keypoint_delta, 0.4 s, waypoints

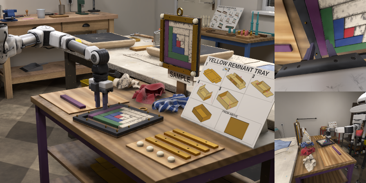R -158 592 1803, 1 100 1, 72 0 -69, 38. Base. Camera 642, 0 28 96, 100 0 0

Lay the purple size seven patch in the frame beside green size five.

R477472526493501488508500508
